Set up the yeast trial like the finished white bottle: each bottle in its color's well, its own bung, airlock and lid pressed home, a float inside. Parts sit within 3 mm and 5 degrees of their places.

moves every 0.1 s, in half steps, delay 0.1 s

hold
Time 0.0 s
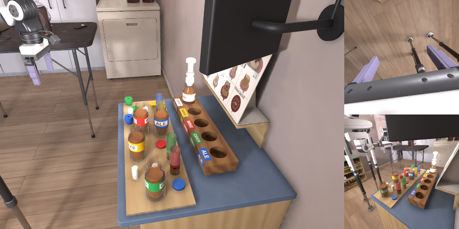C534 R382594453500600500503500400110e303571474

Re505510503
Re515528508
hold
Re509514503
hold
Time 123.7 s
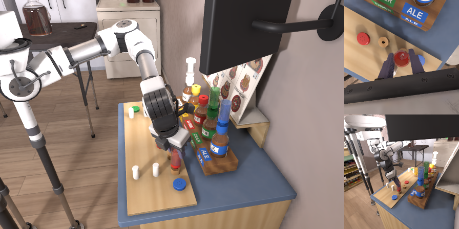C534 R504629391521594527579500438033e462556457

R500466500
R499446509
R498434520
R498426539
R495426556500500500500
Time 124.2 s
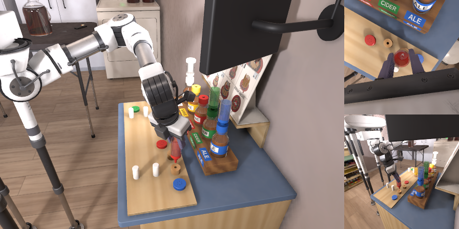C534 R504616394521594527579500438033e457548461

R495430569
R496432575
R499434576
R501436575
R511436574
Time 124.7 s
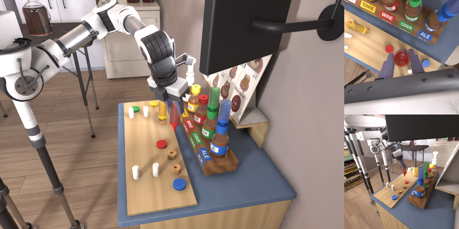C534 R503597413521594527579500438033e442541474

R520434571
R529434566
R536434562500500500500
R545434557
R554436552
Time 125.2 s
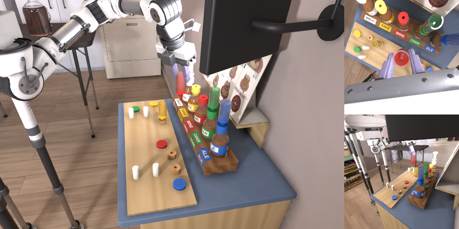C534 R510579431521594526579500438033e435537477

R561444548
R563458545
R559486540
R548518533
R537554524
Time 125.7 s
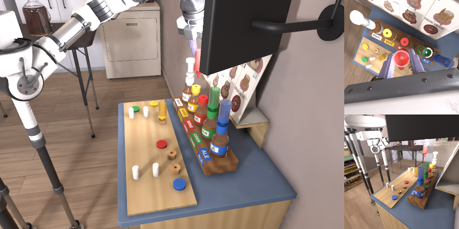C534 R526569444521594527579500438033e440536472

R524576517
R513574508
R505558503
R500532500
hold
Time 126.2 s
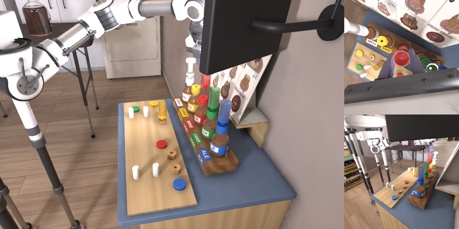C534 R531586447521594527579500438033e442544475

hold
hold
R499506503500500500504
R497514505
R497520505
R498526501
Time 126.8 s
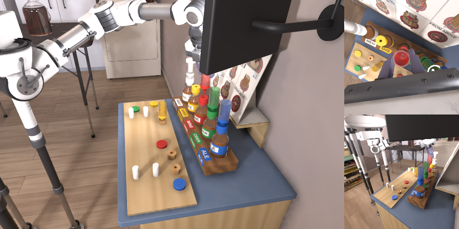C534 R530589447521594527579500438032e441545476

R499530498
R502530499
R500528500e504520505
R500526500
R500528500
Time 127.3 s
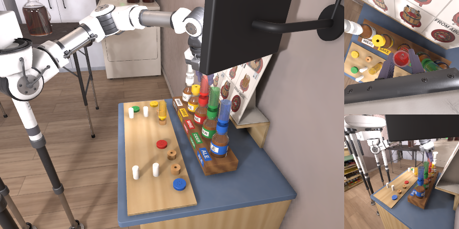C534 R530595447522594527579500438032e442549477

R500534500
R503534501
R503534501
hold
hold
R501516502499500503490
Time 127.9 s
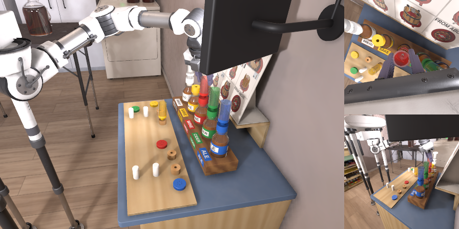C534 R530595447523593528579499438032e442549477

R500502500501500502515
R500500500
R500498500
hold
hold
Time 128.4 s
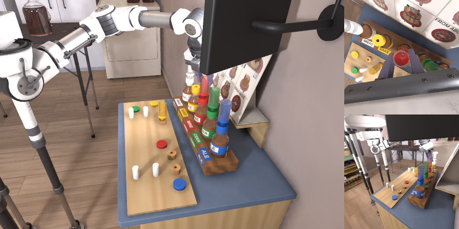C534 R530595447522594528579500438045e442548477

hold
hold
hold
R498472501
R496446501500500500505
R482442504496500501500
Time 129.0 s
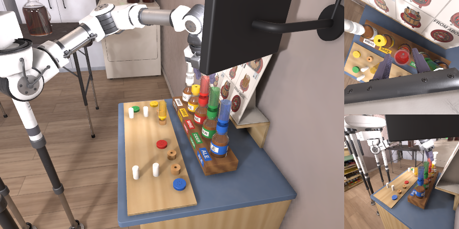C534 R530589447522594528579500438047e441545476

R465458509491500505500
R444484516488500510500
R427506521485500513500
R417526524483500514500
R417538522483500514500
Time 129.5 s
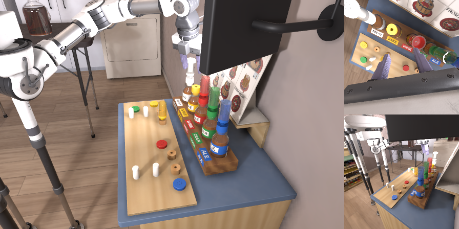C534 R514586452514598517579500438052e429546485

R421548521483500514500
R424556520483500514500
R433566519487500512500
R444576516488500510500
R457584511490498509500
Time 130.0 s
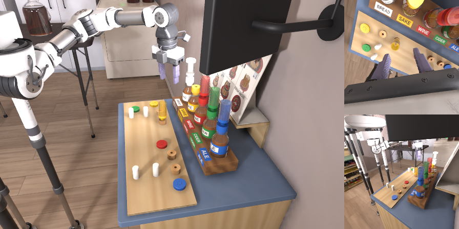C534 R494602456503600503579499438052e414557495

R469588510494498506500
R483576505497500503500
R494558502
R498532501
hold
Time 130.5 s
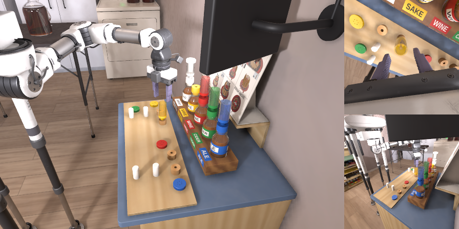C534 R490620457500600500579500439052e410566498

R500500500
hold
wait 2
R503514503
R504530505
R503546503
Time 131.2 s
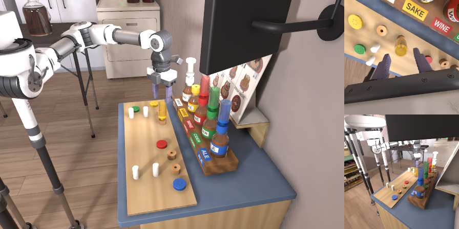C534 R490622458500600500579500439052e411568498

R501552502
R500534500
R500512500
hold
R500500500500500500477
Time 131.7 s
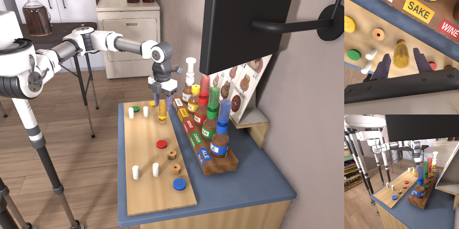C534 R490630458500600500579500439052e411572498

hold
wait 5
R500500500500500500496
hold
hold
R500484500
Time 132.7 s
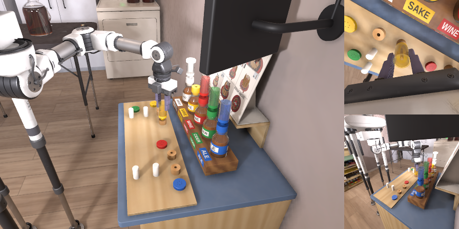C534 R490630458500600500579500439033e411571498

R500462500
R502438499
R502420499e505464494
R502404499e505462494
R504396499e510456491
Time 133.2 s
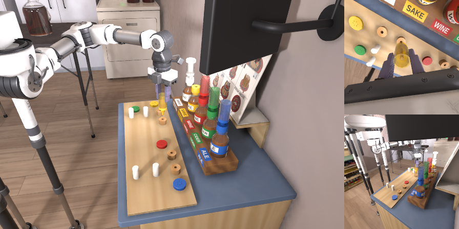C534 R491615458500600500579500439033e411563497

R506394500e508442487
R511394503e505416477
R518394505e508416472
R523396505
R534402508
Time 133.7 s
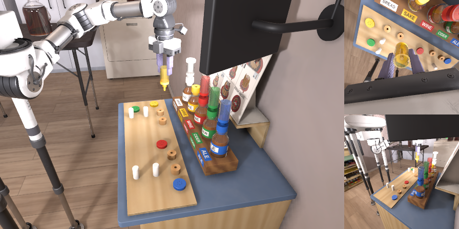C534 R494586459500600500579500439033e414545491

R546412513
R564434515
R578460521500500500500
R588496525
R588528527
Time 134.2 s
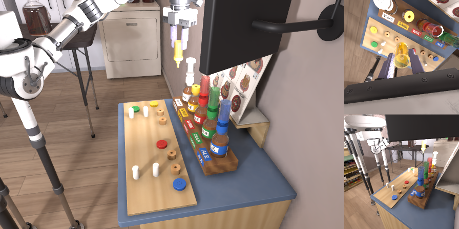C534 R510568464499600499579500439033e431539481

R574560521
R553580515
R528580510
R512566505
R503538501
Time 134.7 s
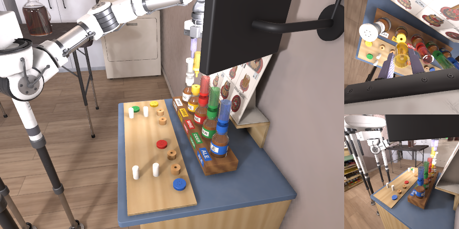C534 R525584468500600500579500439033e439548479

hold
hold
hold
R497508503500500500504
R495518504
R497524503
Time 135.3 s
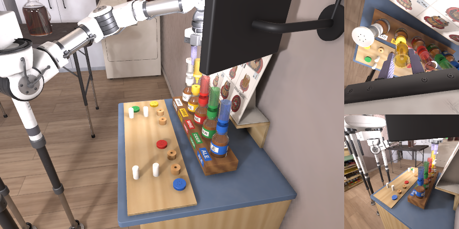C534 R525589468500600500579500439032e438550481

R501526502
R502530499
R500530500
R500528500
R500526500
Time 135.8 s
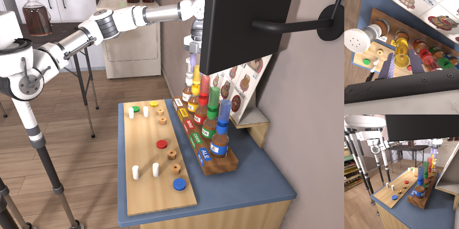C534 R524596468500600500579500439032e438553482

R500530500
R501536502
R503538501
hold
hold
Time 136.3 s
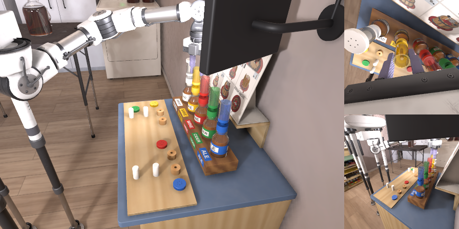C534 R524596468501600500579500439032e438553482

R501518502499500503490
R500504500499500503515
R500500500
hold
hold
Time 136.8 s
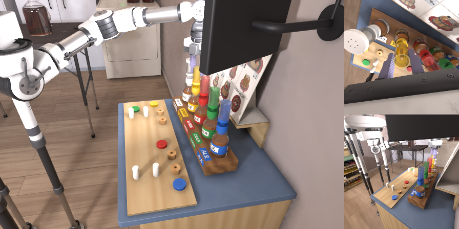C534 R524596468500600500579500439038e438553482

hold
hold
hold
hold
R498468501
R494440500500500500492
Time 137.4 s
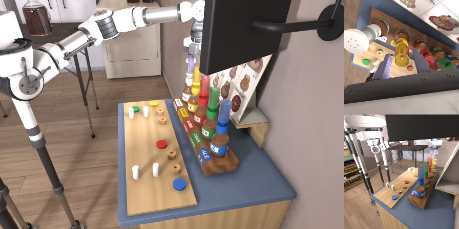C534 R524596468500600500579500439047e438553482

R479440500
R459460503
R431488507
R412512507
R404532507
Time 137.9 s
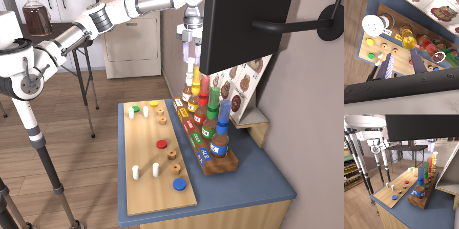C534 R513585469500600500579500439039e425548488

R404544507
R408552508e409518537
R410558508
R416566508
R425576507
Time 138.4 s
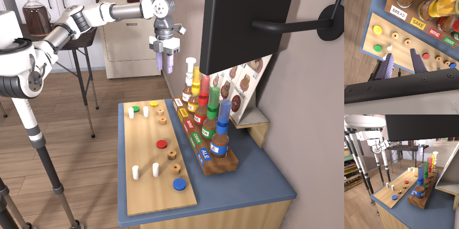C534 R490596470500600500579500439039e406552496

R435584506501500502500
R447590504
R459596504
R471598503
R484584503
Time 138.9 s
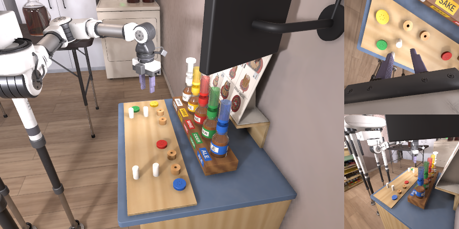C534 R472622472500600500579500438039e388567501

R494564502
R498534501
hold
hold
R500500500
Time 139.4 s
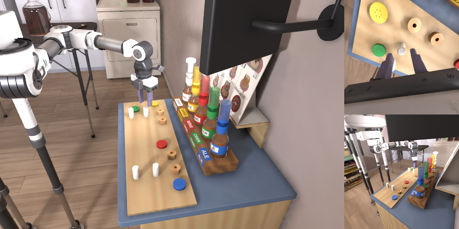C534 R471634472500600500579500438039e387571501

R500504500
R502516499
R502528499
R502530499
R500526500
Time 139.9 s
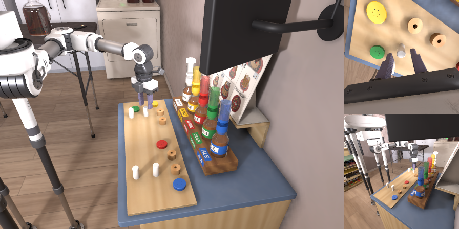C534 R471639471500600500579500438039e388573502

R500516500
hold
hold
R500500500500500500479
hold
hold
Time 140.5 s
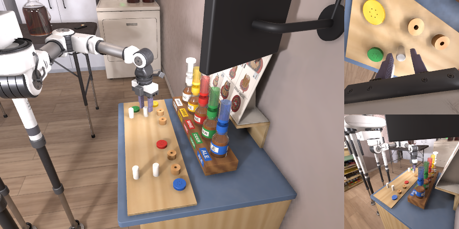C534 R471641471500600500579500438038e388574502

hold
hold
R500500500500500500497
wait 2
R500482500
R500462500
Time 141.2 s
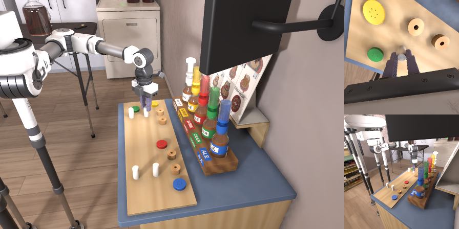C534 R471639471500600500579500438020e388573502

R505442496
R514426491
R529416487
R544412480
R553414475500498500500
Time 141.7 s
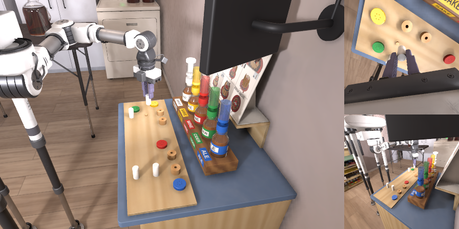C534 R477619469500600500579500439020e394563500

R560420472
R564424471
R568428468
R571430467499498498500
R573434466
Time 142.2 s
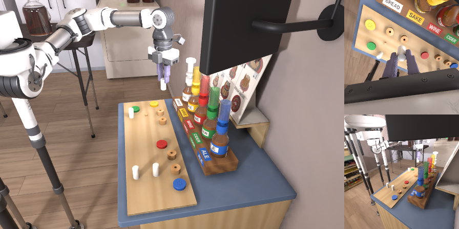C534 R493600462500600500580500439020e409554496

R574436468500498500500
R575436466
R575438466500498500500
R575442466
R577448465501498497500
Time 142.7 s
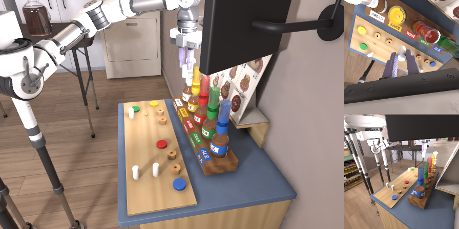C534 R516581452499600500581500441020e435544481

R575456466
R559480475
R539506483500498500500
R521512493
hold
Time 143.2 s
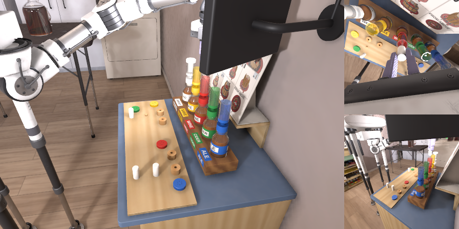C534 R530577446499600500582501442020e447542469

hold
hold
R499510503
R499520503
R499526503
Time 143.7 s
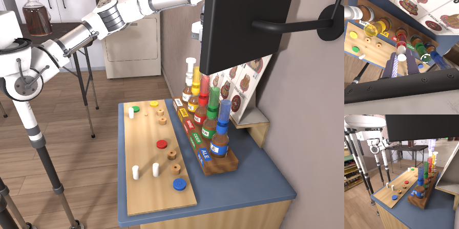C534 R530579447500600500582500442020e447543470

R500526500
R500530500
R500534500
R501536502
R501532502
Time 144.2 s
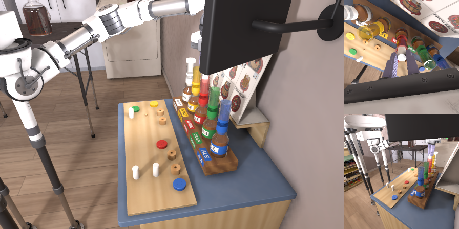C534 R530588447500600500582500442020e446547473

R500520500
hold
hold
R500502500500500500511
hold
hold
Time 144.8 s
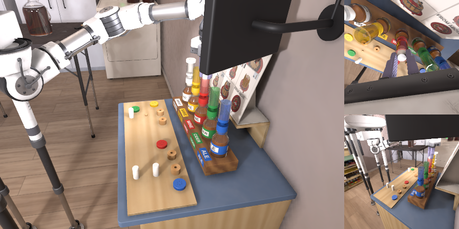C534 R530590447500600500582500442021e446548473

hold
hold
hold
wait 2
R490482503
R475464508500500500508
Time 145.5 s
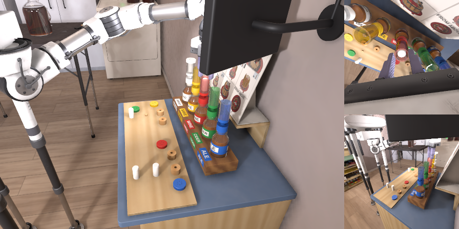C534 R529589447500600500582500442031e446548474

R448472514499502498500
R425494522
R414516527500502500500
R410530528
R408538529501502502500
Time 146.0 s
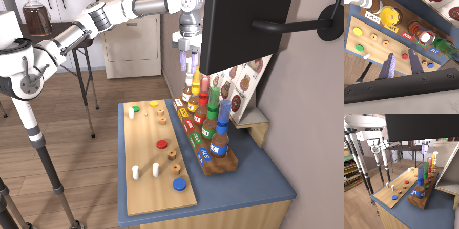C534 R512587452501600500581499441031e433546483

R408540529
R410544528
R412548528498502501500
R414550527
R414552527501502502500
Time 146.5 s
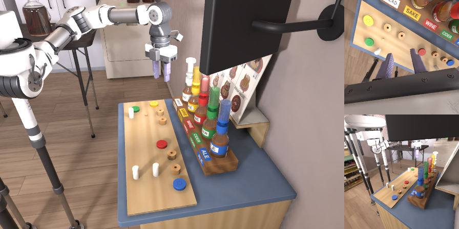C534 R485601460501600500580499440039e404554497

R418554526501502502500
R420558525
R424564524
R428570523501502502500
R438578522
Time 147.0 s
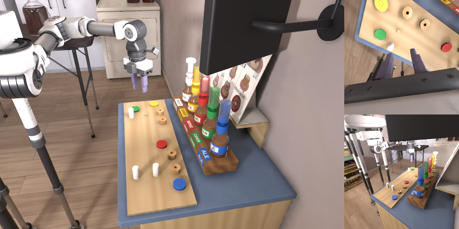C534 R463617466501600500579500439039e381564501

R449582518
R468572510
R485558505
R494534502
hold
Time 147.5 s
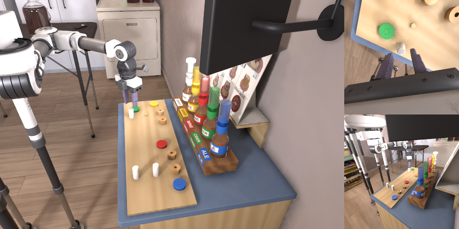C534 R455634469500600500579500438039e372573500

hold
hold
R502514499
R502528499
R501532497
R499526498
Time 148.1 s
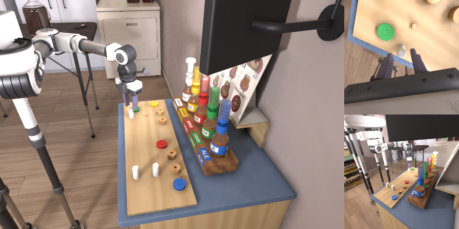C534 R456638468500600500579500438039e372575500

R500514500
R501504502
hold
R500500500500500500479
hold
hold
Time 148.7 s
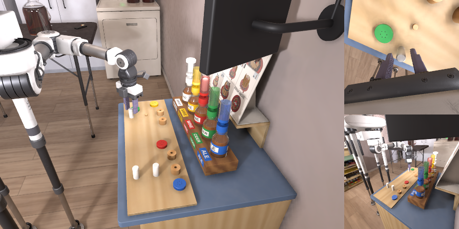C534 R456641468500600500579500438039e372576500

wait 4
R500500500500500500497
hold
hold
R500484500
R500466500
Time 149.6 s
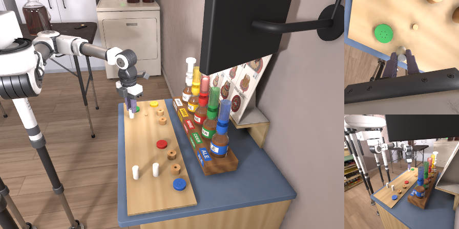C534 R456640468500600500579500438020e372575500

R506448498
R514434498
R529422499
R542418499
R554420498
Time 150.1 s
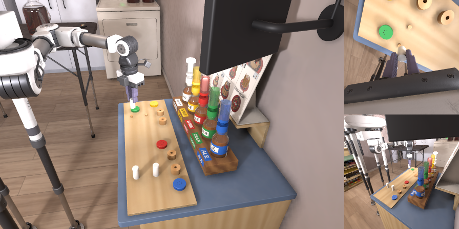C534 R460623468500600500579500438020e378566501

R562424497500498500500
R568428497
R570432497
R572436496
R575440497500498500500
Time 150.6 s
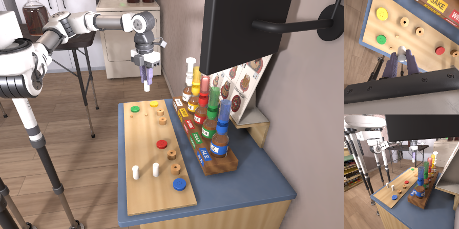C534 R478603468500600500579500439020e397555498

R577440499
R577442499499498498500
R577444499
R579444498
R581446497500498500500
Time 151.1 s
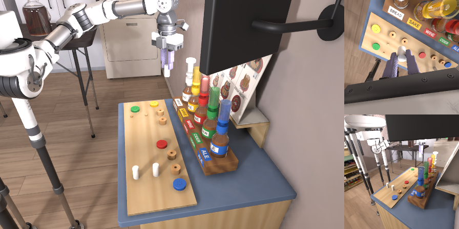C534 R499587468500600500580500441020e418547491

R581448497
R581454497
R577464499
R561488500502498499500
R540510500
